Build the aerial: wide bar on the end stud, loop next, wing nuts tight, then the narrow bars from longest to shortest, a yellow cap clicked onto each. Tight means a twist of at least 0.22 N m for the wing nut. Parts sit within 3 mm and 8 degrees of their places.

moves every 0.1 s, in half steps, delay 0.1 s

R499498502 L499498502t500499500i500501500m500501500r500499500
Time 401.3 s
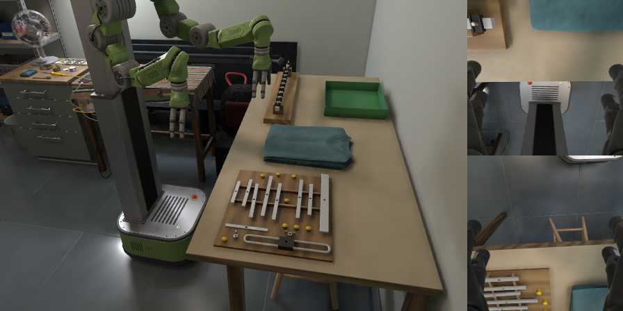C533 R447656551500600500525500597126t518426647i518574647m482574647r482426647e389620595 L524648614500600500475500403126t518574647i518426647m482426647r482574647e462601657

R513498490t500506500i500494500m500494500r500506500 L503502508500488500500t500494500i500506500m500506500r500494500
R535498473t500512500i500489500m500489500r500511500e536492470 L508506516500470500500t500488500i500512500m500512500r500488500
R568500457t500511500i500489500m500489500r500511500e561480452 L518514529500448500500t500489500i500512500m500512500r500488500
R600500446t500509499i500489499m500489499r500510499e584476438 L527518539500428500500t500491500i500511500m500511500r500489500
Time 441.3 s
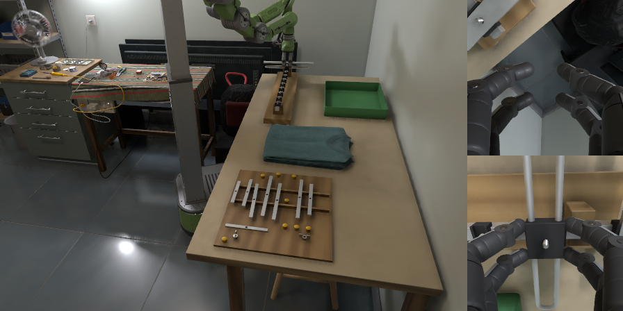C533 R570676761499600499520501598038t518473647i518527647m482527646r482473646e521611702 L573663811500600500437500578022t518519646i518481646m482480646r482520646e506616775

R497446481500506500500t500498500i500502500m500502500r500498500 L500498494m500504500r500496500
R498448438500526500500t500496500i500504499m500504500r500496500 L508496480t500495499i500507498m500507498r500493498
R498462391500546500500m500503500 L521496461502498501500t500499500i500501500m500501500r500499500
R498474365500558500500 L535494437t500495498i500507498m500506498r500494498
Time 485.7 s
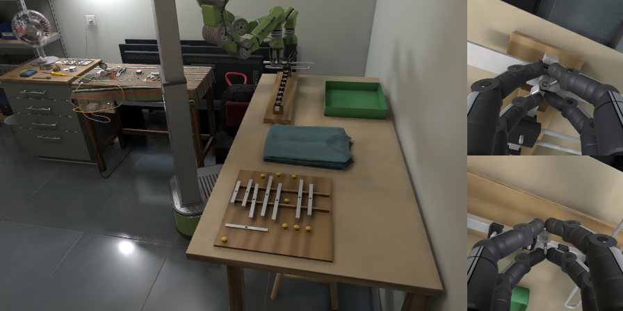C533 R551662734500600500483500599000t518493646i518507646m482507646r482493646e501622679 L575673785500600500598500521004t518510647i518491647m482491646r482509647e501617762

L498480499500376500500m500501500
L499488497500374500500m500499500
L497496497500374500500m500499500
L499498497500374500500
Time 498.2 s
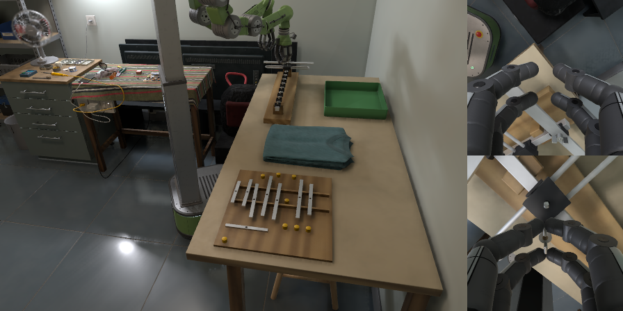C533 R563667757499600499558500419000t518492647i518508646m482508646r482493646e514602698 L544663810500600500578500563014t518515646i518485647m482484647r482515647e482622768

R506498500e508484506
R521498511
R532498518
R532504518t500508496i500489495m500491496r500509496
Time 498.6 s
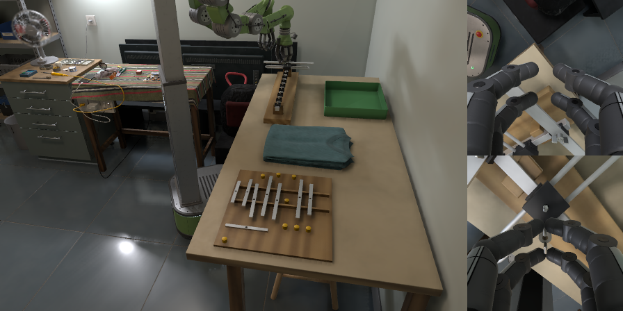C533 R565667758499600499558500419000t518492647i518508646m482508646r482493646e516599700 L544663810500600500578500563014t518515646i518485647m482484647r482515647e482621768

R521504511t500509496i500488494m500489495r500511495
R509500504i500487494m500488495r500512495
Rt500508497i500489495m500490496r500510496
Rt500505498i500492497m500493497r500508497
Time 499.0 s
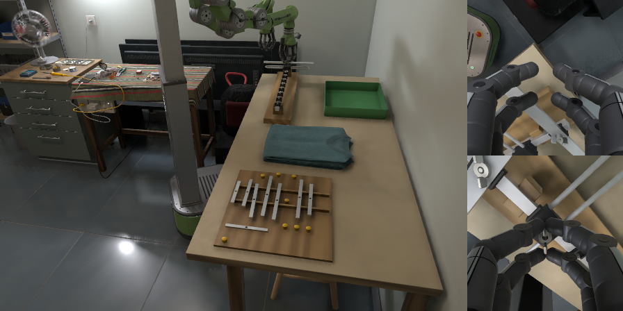C533 R570668761499600499558500418000t518493646i518506646m482507646r482493646e520595704 L544663810500600500578500563014t518515646i518485647m482484647r482515647e482621768

Rm500494497r500506497
R497498497503500499500t500506497
R497500497
R497504497501498498500
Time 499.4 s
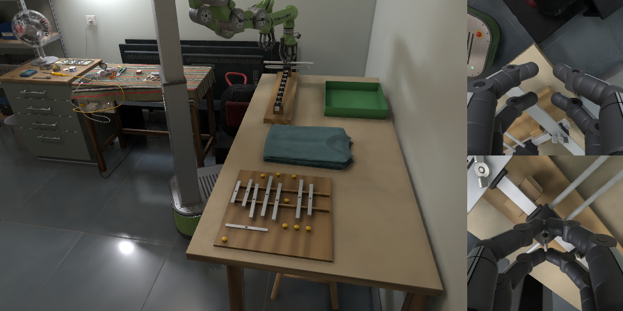C533 R570667761499600500558500418000t518492647i518507646m482506646r482495646e520596703 L544663810500600500578500563014t518515646i518485647m482484647r482515647e482621768

R496504498
R497508497
R497508497
R497508497
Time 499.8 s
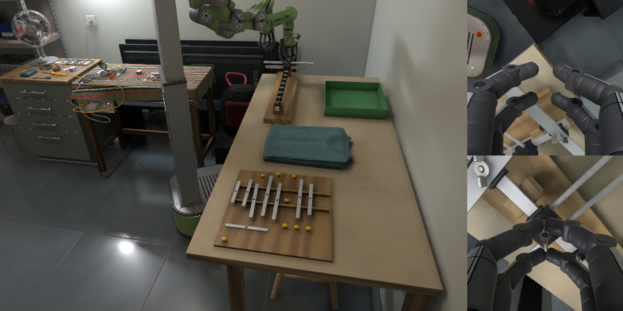C533 R569669761500600500559500419000t518492647i518507646m482506646r482494646e519597703 L544663810500600500578500563014t518515646i518485647m482484647r482515647e482621768

hold
Rt500508496i500489495m500492496r500508496
Rt500509495i500488494m500490495r500510495
Rt500510496i500487494m500489495
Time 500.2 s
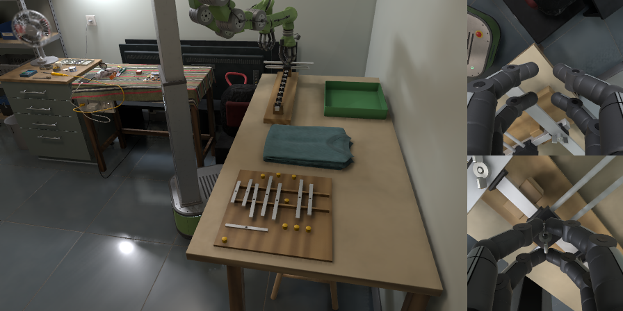C533 R570669762500600500559500419000t518492646i518507646m482506645r482495645e519597703 L544663810500600500578500563014t518515646i518485647m482484647r482515647e482621768

R498502495500528500500
R495502496500574500500t500509496
R495502496500610500500
R496502498500624500500
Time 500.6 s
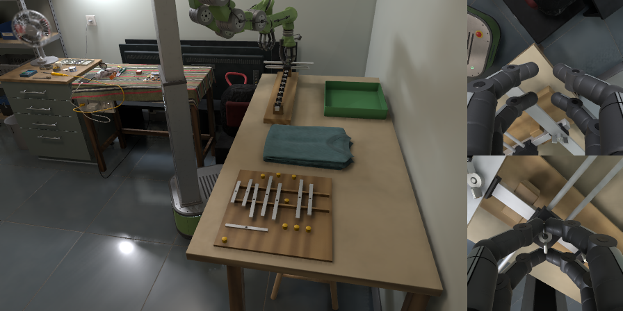C533 R570670762500600500539500408000t518492647i518507646m482506645r482495645e519598703 L544663810500600500578500563014t518515646i518485647m482484647r482515647e482621768

R498500499500628500500
R498498499500626500500
R498498499500626500500
R500498500500626500500
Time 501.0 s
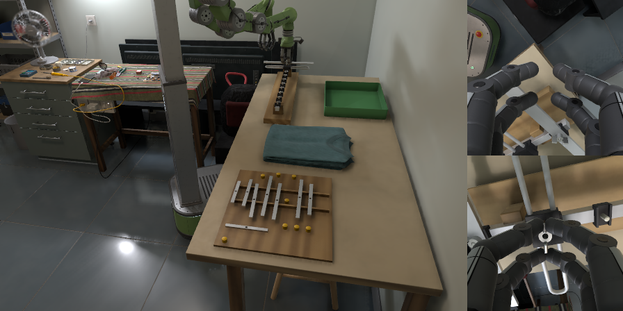C533 R569670762500600500452500412000t518492646i518507646m482506645r482495645e519600703 L544663810500600500578500563014t518515646i518485647m482484647r482515647e482621768

R501498498500626500500
R499498497500626500500
R499498497500624500500
R499498497500624500500
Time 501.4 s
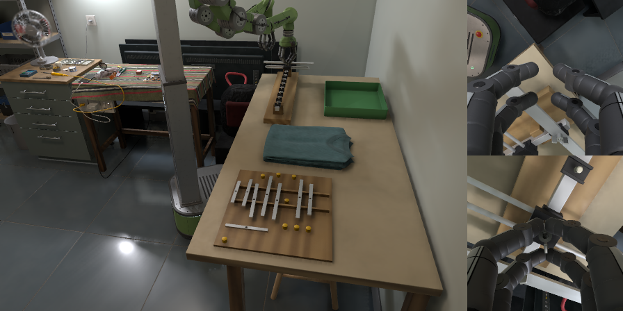C533 R570670762500600500402500482000t518492646i518507646m482506645r482495645e519602703 L544663810500600500578500563014t518515646i518485647m482484647r482515647e482621768

R500500496500624500500
R500500496500626500500
R500498496500626500500
R498498495500626500500
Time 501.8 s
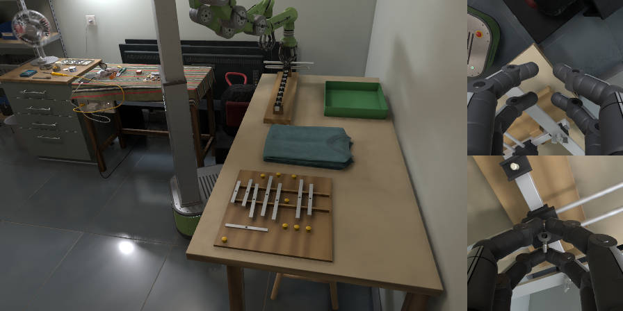C533 R570670762500600500424500565000t519492646i518507646m482505645r482494645e520603703 L544663810500600500578500563014t518515646i518485647m482484647r482515647e482621768

R498498495500626500500
R497498497500626500500
R495498496500626500500
R495498496500626500500
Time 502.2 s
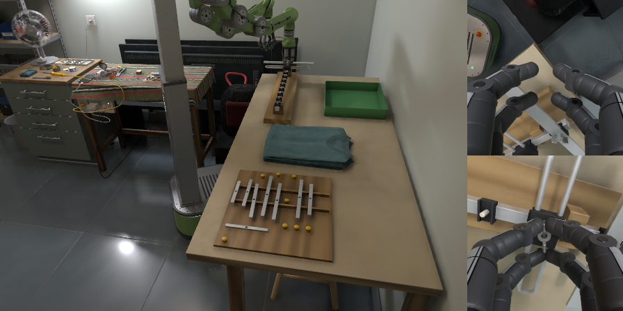C533 R571670762500600500504500600000t519492646i518507646m482505645r482494645e520604703 L544663810500600500578500563014t518515646i518485647m482484647r482515647e482621768

R494500498500598500500
R496498498500550500500i501488494
hold
hold
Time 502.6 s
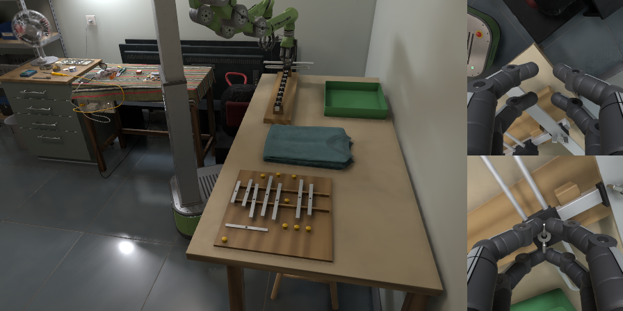C533 R571670761500600500564500577000t518492646i518507646m482505645r482494645e520605703 L544663810500600500578500562014t518515646i518485647m482484647r482515647e482621768

R496498500501500498500t500507497i501491496m500492497r500508497
Rt500503499i500497499m500497499r500503499
Rt500499500i500501500m500501500r500499500
Rt500499500i500501500m500501500
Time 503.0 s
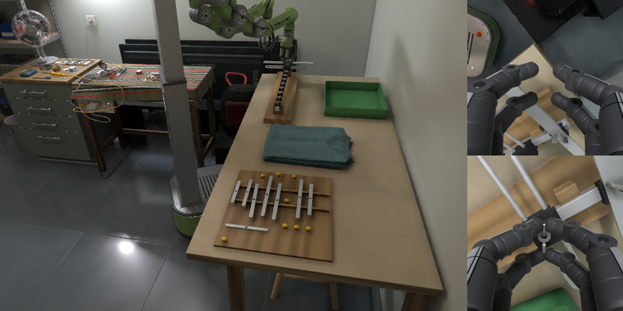C533 R571670761500600500566500575000t518492647i518508646m482506646r482494646e519605703 L544663810500600500578500563014t518515646i518485647m482484647r482515647e482621768

Rt500498500i500502500m500502500r500498500
Rt500498500i500502500m500502500r500498500
Rt500497500i500503500m500503500r500497500
Ri500502500
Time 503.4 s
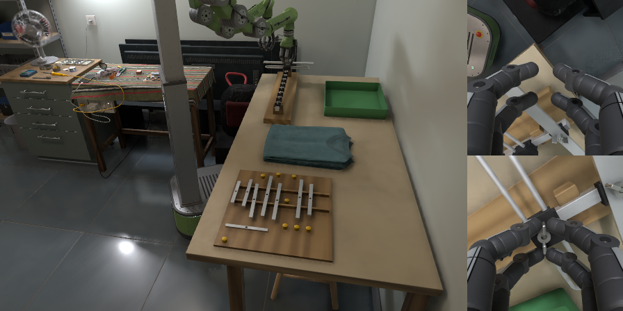C533 R570670761500600500566500575004t518489647i518510646m482508646r482491646e519605703 L544663810500600500578500563014t518515646i518485647m482484647r482515647e482621768

hold
hold
Ri500501500m500502500r500499500
R499490497
R497482497500494500500r500498500
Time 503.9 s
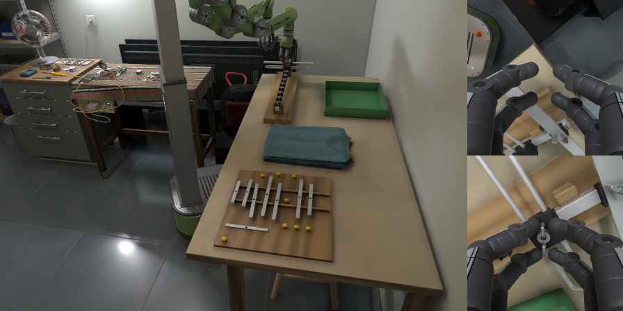C533 R570670762500600500566500575009t518487647i518512646m482510646r482489646e519605703 L544663810500600500578500563014t518515646i518485647m482484647r482515647e482621768

R496476498501466503500m500502501
R494476498501434503500
R496484498501404503500
R497494497500396500500
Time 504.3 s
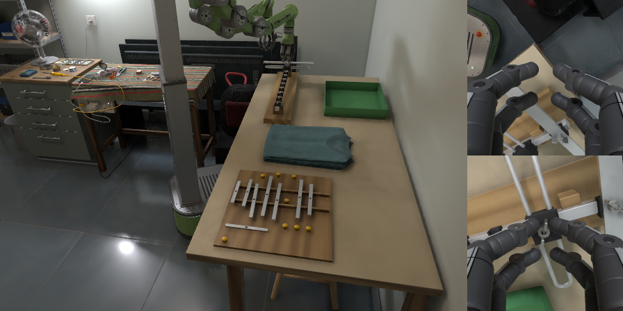C533 R570666762499600500539500592009t518487647i518512646m482513647r482487646e520605703 L544663810500600500578500563014t518515646i518485647m482484647r482515647e482621768

R499500497500428500500
R497500497500470500500
hold
hold
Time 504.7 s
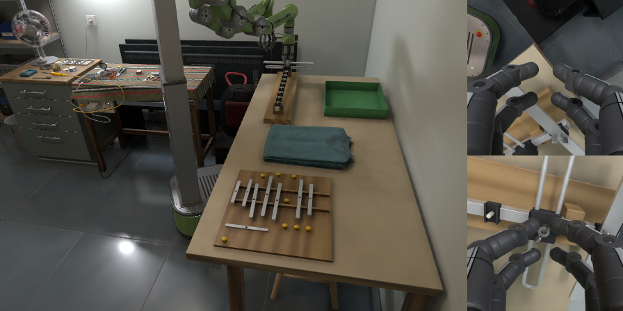C533 R570666762499600500498500600009t518487647i518512646m482513647r482487646e520604703 L544663810500600500578500563014t518515646i518485647m482484647r482515647e482621768

R499498497500454500500t500503500i500498501m500497500r500502501
R499500497500406500500t500504499i500495499m500494498r500504499
R499498497500384500500t500514494i500481491m500480491r500519492
R497498497500382500500t500501499i500498499m500499499r500502499
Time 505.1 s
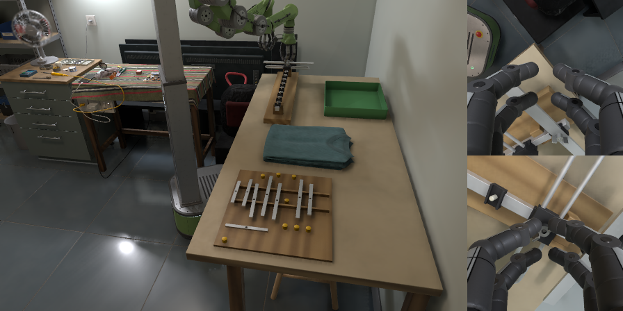C533 R570666762499600499457500590003t518490646i518510646m482509646r482489646e520603703 L544663810500600500578500563014t518515646i518485647m482484647r482515647e482621768

R497498497500382500500t500508497i500488495m500489495r500511495
R497498497500382500500t500497501i500504502m500504502r500497502
R499498497500382500500t500498501
R499498497500382500500i500504502m500504502
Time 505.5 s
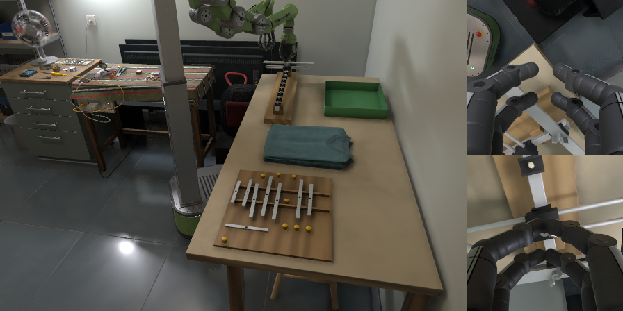C533 R570666762500600499404500528000t518492645i518506645m482507645r482492645e520602703 L544663810500600500578500563014t518515646i518485647m482484647r482515647e482621768

R497498497502384501500t500499501e502488501
R497498497502382501500
R500498496503382499500
R498500495501382498500
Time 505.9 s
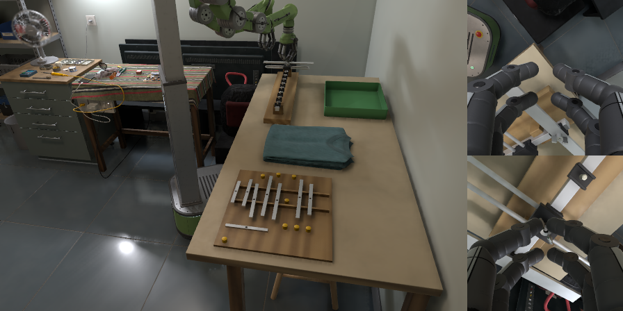C533 R570666762500600499415500447003t518490647i518509647m482509646r482491646e519600703 L544663810500600500578500562014t518515646i518485647m482484647r482515647e482621768

R497498497500382500500
R496496498500382500500
R499498497500382500500
R500500496500382500500
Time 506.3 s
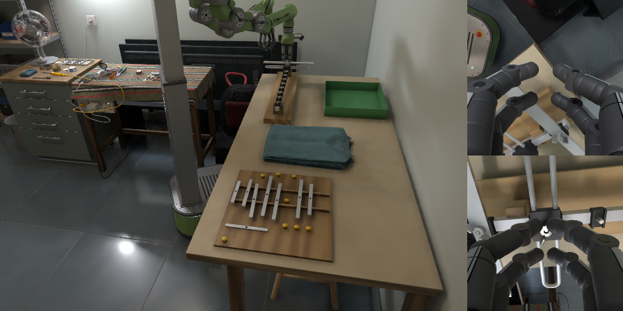C533 R570666762501600500483500402003t518490647i518509647m482509646r482491646e519599703 L544663810500600500578500563014t518515646i518485647m482484647r482515647e482621768

R499504497500382500500
R497512497502398501500
R497518497502478501500
R499520497500568500500
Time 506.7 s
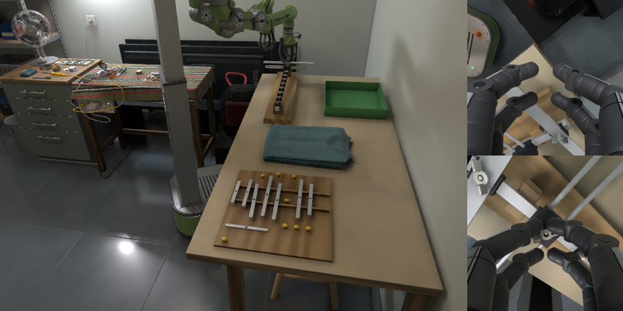C533 R570668762500600500554500416003t518490647i518509647m482509646r482491646e519597703 L544663810500600500578500563014t518515646i518485647m482484647r482515647e482621768

R499512497501616498500
R497504497501626498500
R497500497500626500500
R499500497500626500500
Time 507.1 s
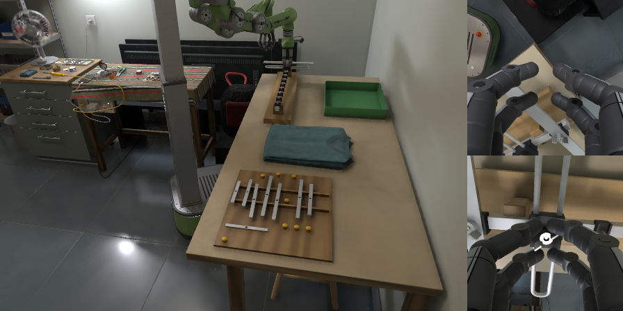C533 R570670762501600500489500401003t518490647i518509647m482509646r482491646e519600703 L544663810500600500578500563014t518515646i518485647m482484647r482515647e482621768

R499498497500626500500
R497498497500628500500
R497498497500628500500
R496498498500626500500r500500501
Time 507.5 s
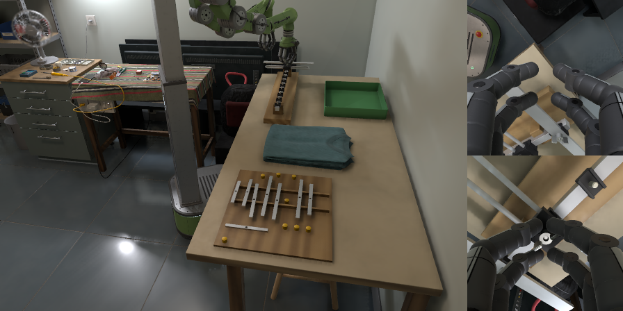C533 R570671762500600499410500457003t518490647i518509646m482509646r482490646e519601703 L544663810500600500578500563014t518515646i518485647m482484647r482515647e482621768

R496498498500626500500
R498498499500626500500i500501500
R499498497500626500500
R499498497500626500500r500500499
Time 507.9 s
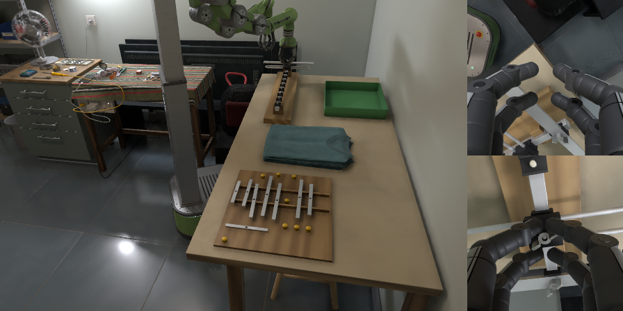C533 R570671762500600499410500544002t518490647i518508646m482509646r482490647e520602703 L544663810500600500578500563014t518515646i518485647m482484647r482515647e482621768

R499498497500626500500i500502501
R499496497500608500500
R499488497500526500500
R499478497500436500500i500502501
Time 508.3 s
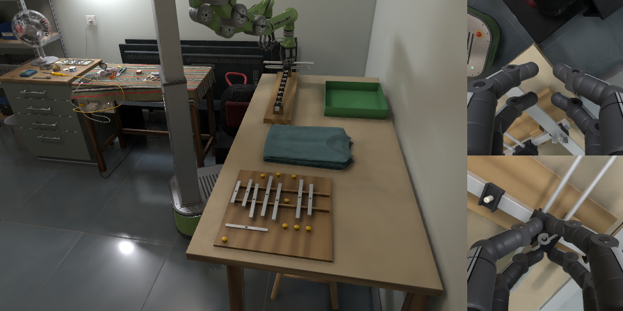C533 R570670762499600499467500595003t518490647i518509647m482509646r482490646e520603703 L544663810500600500578500563014t518515646i518485647m482484647r482515647e482621768

R499476497500384500500
R497482497500374500500
R495490496500374500500i500499499
R497494497500374500500
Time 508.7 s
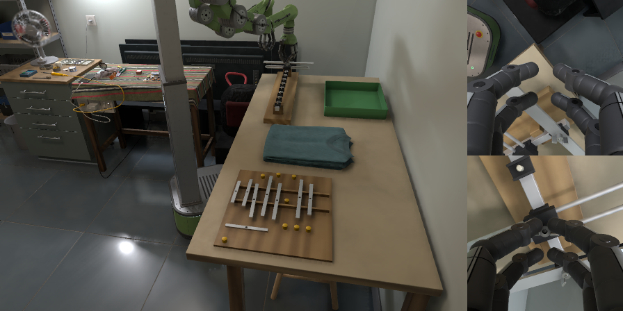C533 R570667762500600499410500544004t518490647i518511647m482509646r482490646e520602703 L544663810500600500578500563014t518515646i518485647m482484647r482515647e481621768

R497496497500374500500
R497498497500374500500
R497500497500374500500e500484500 Le504502502
R499498497500374500500
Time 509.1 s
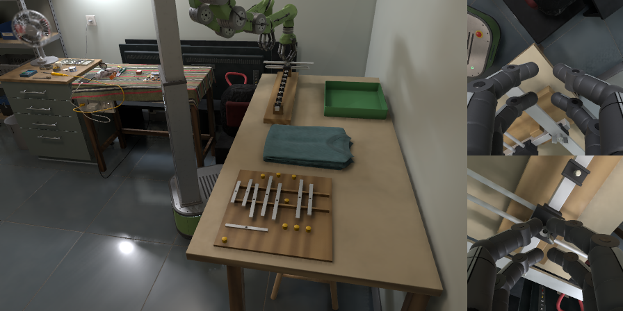C533 R570666762501600499410500457003t518490647i518509646m482509646r482490646e519601703 L544663810500600500578500563014t518515646i518485647m482484647r482515647e482621768

R499498497500374500500
R498498495500376500500
R498498495502376501500
R499500497502374501500
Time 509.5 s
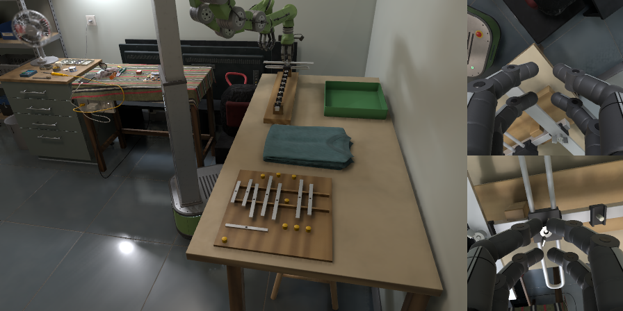C533 R570666762501600499477500403003t518490647i518509646m482509646r482490646e519598703 L544663810500600500578500563014t518515646i518485647m482484647r482515647e482621768

R499506497500374500500
R499510497501390498500
R497518497500474500500
R497520497500566500500
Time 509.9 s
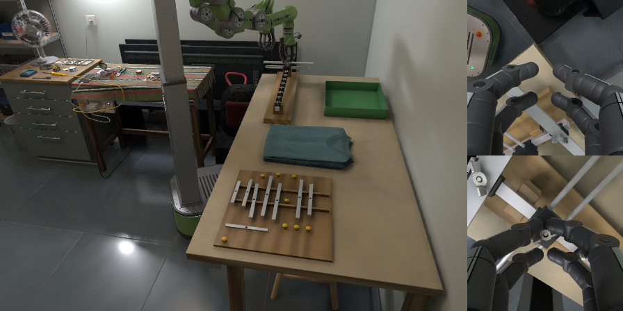C533 R570668762501600500554500416003t518490647i518509646m482509646r482490646e519597703 L544663810500600500578500563014t518515646i518485647m482484647r482515647e482621768

R499512497500616500500
R499504497501626498500
R499498497501626498500
R497498497501626498500r500500501
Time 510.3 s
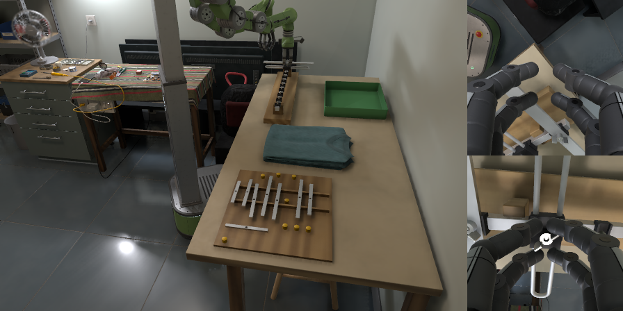C533 R570671762501600500478500402003t518490647i518509646m482509646r482491646e519599703 L544663810500600500578500563014t518515646i518485647m482484647r482515647e482621768

R497500497500626500500i500500501
R497500497500626500500
R499498497500626500500i500501501
R496498498500626500500
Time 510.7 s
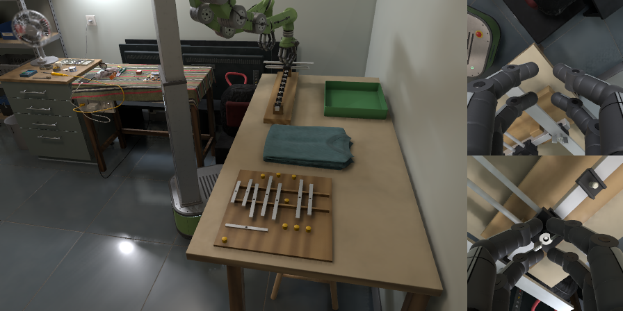C533 R570671762501600499416500446003t518490647i518509647m482509646r482490647e519600703 L544663810500600500578500563014t518515646i518485647m482484647r482515647e482621768

R496498498500626500500
R496498498500626500500
R499498497500626500500
R499498497500626500500
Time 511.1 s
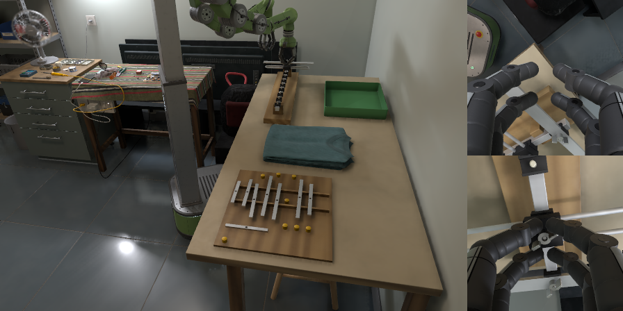C533 R570671762499600499410500544002t518490647i518509647m482509646r482490647e520601704 L544663810500600500578500563014t518515646i518485647m482484647r482515647e482621768

R499498497501626498500
R499498497501618498500i500502500r500500499
R499498497500576500500
R499498497500532500500
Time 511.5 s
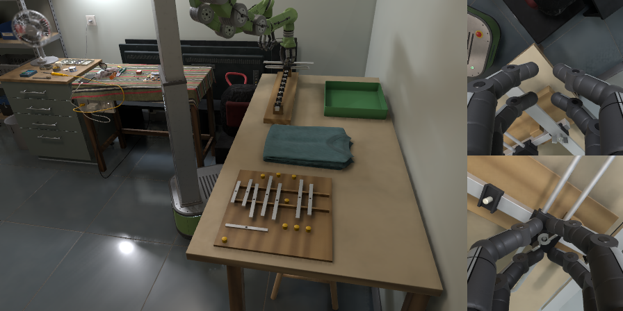C533 R570671762499600499465500594002t518490647i518509647m482509646r482490647e520603703 L544663810500600500578500563014t518515646i518485647m482484647r482515647e482621768

hold
hold
R497488497500450500500
R497478497500400500500
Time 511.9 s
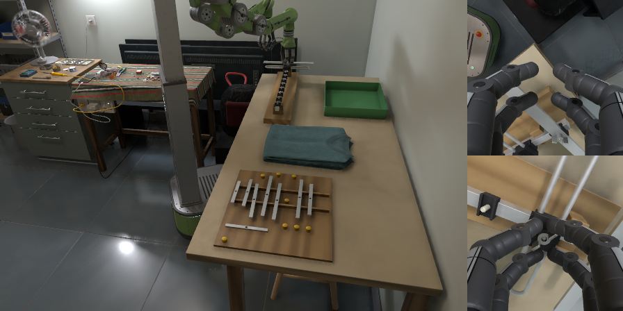C533 R570671762499600499476501597003t518490647i518510646m482509646r482490646e520603703 L544663810500600500578500563014t518515646i518485647m482484647r482515647e482621768

R497476497500376500500
R498480495500374500500i500499500
R498488495499372502500
R499494497500374500500
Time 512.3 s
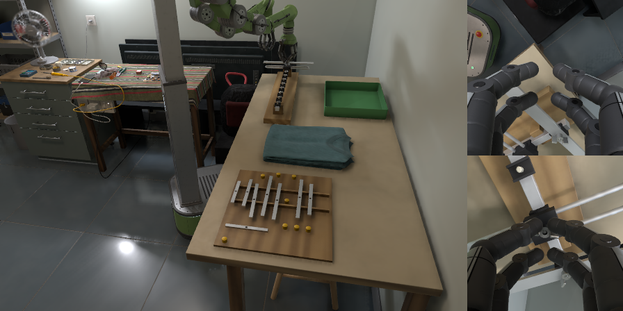C533 R570667762500600499410500544004t518490647i518510647m482509646r482490646e519602703 L544663810500600500578500563014t518515646i518485647m482484647r482515647e482621768

R499498497500374500500
R497500497500374500500
R497498497500374500500
R497498497500376500500
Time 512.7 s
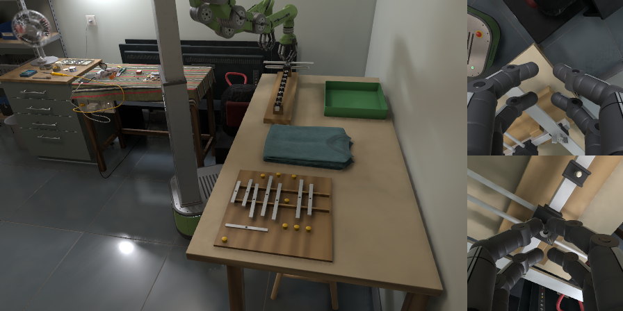C533 R570667762501600499410500457003t518490647i518509647m482509646r482490646e519600703 L544663810500600500578500563014t518515646i518485647m482484647r482515647e482621768

R497498497500374500500
R497498497500374500500
R499498497500374500500
R499498497502374501500
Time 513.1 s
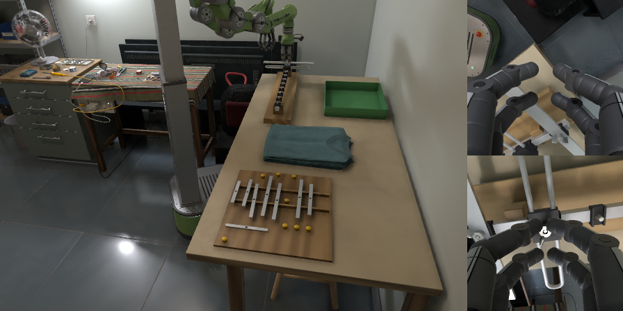C533 R570666762501600500477500403003t518490647i518509647m482509646r482490646e519599703 L544663810500600500578500563014t518515646i518485647m482484647r482515647e482621768

R498506495502374501500
R498514495500392500500
R499518497500474500500e505488504 Le504502502
R498518499500566500500
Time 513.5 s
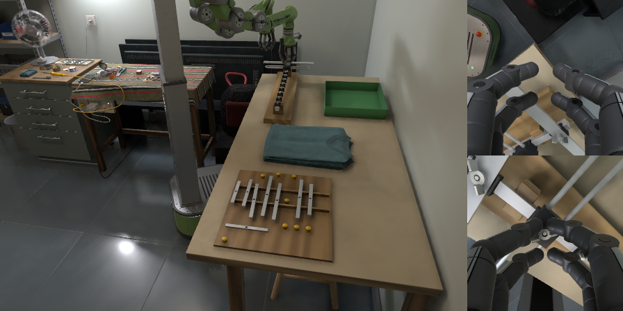C533 R570669761501600500553500415003t518490647i518509647m482509646r482490646e519598702 L544663810500600500578500563014t518515646i518485647m482484647r482515647e482621768

R499512497501616498500
R497504497501626498500
R497498497500626500500r500500501
R497498497500626500500
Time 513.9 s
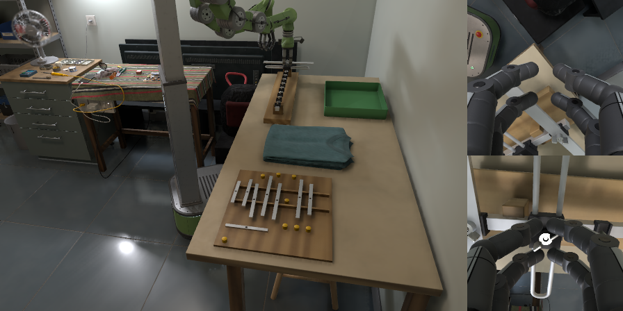C533 R570671762501600500489500401003t518490647i518509647m482509646r482491646e519599703 L544663810500600500578500562014t518515646i518485647m482484647r482515647e482622768

R499498497500626500500
R499500497500624500500
R497498497500626500500r500499500
R497498497500626500500i500501500
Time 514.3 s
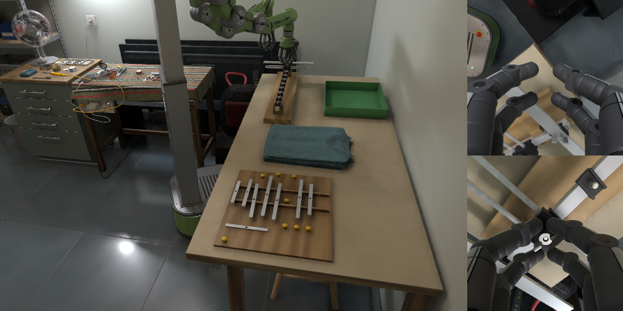C533 R570671762500600499410500456003t518490647i518509647m482509646r482491647e519600703 L544663810500600500578500563014t518515646i518485647m482484647r482515647e482622768

R497498497500626500500
R499498497500626500500
R499498497500626500500
R497498497500626500500
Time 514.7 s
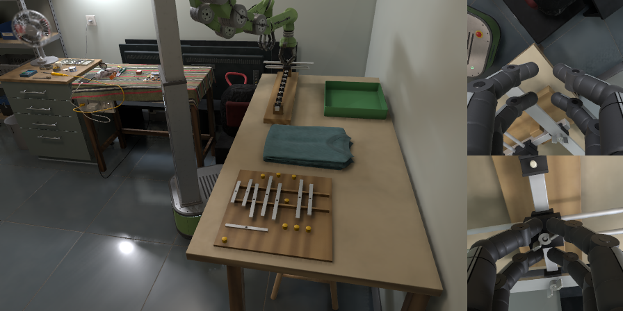C533 R570671762499600499410500543003t518490647i518509646m482509646r482490647e520602703 L544663810500600500578500563014t518515646i518485647m482484647r482515647e482622768

R497498497500626500500
R499498497500610500500
R499488497500526500500
R499478497500434500500i500501501
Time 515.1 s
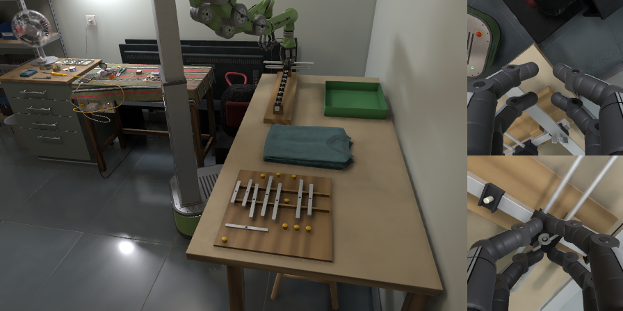C533 R570671761499600499468500595003t518490647i518509646m482509646r482490647e520603703 L544663810500600500578500563014t518515646i518485647m482484647r482515647e482622768

R496476498500384500500
R497482497500374500500
R497488497500374500500
R499492497500376500500i500499499
